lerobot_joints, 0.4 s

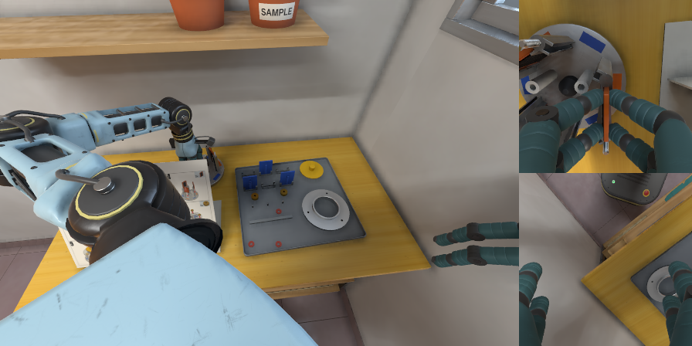R joints -47 147 64 111 -56 80 139, 402 -99 1161, 0 0 -100, -29 96 0, 112, tips 19 -66 131, 19 66 131, -19 66 131, -19 -66 131. L joints 95 118 -113 104 -98 72 -142, 246 584 926, 1 2 -100, -64 -77 -2, 0, tips 19 8 130, 19 -8 131, -19 -8 130, -19 9 130. Torso joints 773. Base. Head 49 50. Camera 103 60 1469, 42 49 -77, 76 -65 0
{"right_j1.pos": -46.6, "right_j2.pos": 146.6, "right_j3.pos": 64.5, "right_j4.pos": 110.6, "right_j5.pos": -56.3, "right_j6.pos": 80.0, "right_j7.pos": 138.8, "right_grip.pos": 100, "right_thumb_x.pos": 18.6, "right_thumb_y.pos": -65.9, "right_thumb_z.pos": 131.2, "right_index_x.pos": 18.6, "right_index_y.pos": 65.7, "right_index_z.pos": 131.2, "right_middle_x.pos": -18.6, "right_middle_y.pos": 65.7, "right_middle_z.pos": 131.2, "right_ring_x.pos": -18.6, "right_ring_y.pos": -65.7, "right_ring_z.pos": 131.2, "left_j1.pos": 94.8, "left_j2.pos": 118.1, "left_j3.pos": -112.8, "left_j4.pos": 104.4, "left_j5.pos": -98.1, "left_j6.pos": 71.8, "left_j7.pos": -141.7, "left_grip.pos": 0, "left_thumb_x.pos": 18.7, "left_thumb_y.pos": 8.5, "left_thumb_z.pos": 130.0, "left_index_x.pos": 18.6, "left_index_y.pos": -7.9, "left_index_z.pos": 130.7, "left_middle_x.pos": -18.6, "left_middle_y.pos": -8.2, "left_middle_z.pos": 130.0, "left_ring_x.pos": -18.6, "left_ring_y.pos": 8.6, "left_ring_z.pos": 130.0, "t1.pos": 773.4, "forward.pos": 0.0, "left.pos": 0.0, "turn_left.pos": 0.0, "pan.pos": 49.4, "tilt.pos": 49.9}

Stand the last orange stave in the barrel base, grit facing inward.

{"right_j1.pos": -46.6, "right_j2.pos": 146.6, "right_j3.pos": 64.5, "right_j4.pos": 110.5, "right_j5.pos": -56.3, "right_j6.pos": 80.0, "right_j7.pos": 138.8, "right_grip.pos": 100, "right_thumb_x.pos": 18.6, "right_thumb_y.pos": -65.8, "right_thumb_z.pos": 131.2, "right_index_x.pos": 18.6, "right_index_y.pos": 65.7, "right_index_z.pos": 131.2, "right_middle_x.pos": -18.6, "right_middle_y.pos": 65.7, "right_middle_z.pos": 131.2, "right_ring_x.pos": -18.6, "right_ring_y.pos": -65.7, "right_ring_z.pos": 131.2, "left_j1.pos": 94.8, "left_j2.pos": 118.2, "left_j3.pos": -112.8, "left_j4.pos": 104.3, "left_j5.pos": -98.2, "left_j6.pos": 71.7, "left_j7.pos": -141.7, "left_grip.pos": 9, "left_thumb_x.pos": 18.7, "left_thumb_y.pos": 12.6, "left_thumb_z.pos": 130.4, "left_index_x.pos": 18.6, "left_index_y.pos": -13.3, "left_index_z.pos": 131.1, "left_middle_x.pos": -18.6, "left_middle_y.pos": -12.6, "left_middle_z.pos": 130.2, "left_ring_x.pos": -18.6, "left_ring_y.pos": 12.8, "left_ring_z.pos": 130.3, "t1.pos": 773.3, "forward.pos": 0.0, "left.pos": 0.0, "turn_left.pos": 0.0, "pan.pos": 49.3, "tilt.pos": 49.9}
